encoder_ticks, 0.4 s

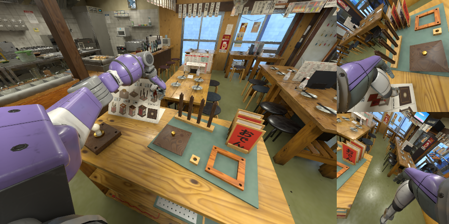R joints 85 88 -37 121 -97 82 -148, 420 -361 355, 0 0 -100, 100 0 0, 96, tips 15 -12 123, 21 106 124, 4 106 125, -13 107 122. L joints 93 60 -55 58 83 -83 -49, 539 494 215, -15 26 -95, -75 60 28, 19, tips 15 -23 124, 16 -71 125, 7 -43 74, -10 -41 66. Torso joints 473. Base. Head 40 37. Camera 132 56 556, 61 51 -60, 65 -76 0
3010,3051,1628,3424,947,2981,369,96,15,-12,123,21,106,124,4,106,125,-13,107,122,3105,2736,1427,2702,2994,1101,1494,19,15,-23,124,16,-71,125,7,-43,74,-10,-41,66,473,0,0,2048,2505,2471

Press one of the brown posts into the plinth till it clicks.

3010,3051,1628,3425,947,2981,369,96,15,-12,123,21,106,124,4,106,125,-13,107,122,3125,2694,1417,2743,2897,1185,1746,19,15,-23,124,15,-71,125,6,-44,75,-10,-41,66,472,0,0,2048,2506,2470
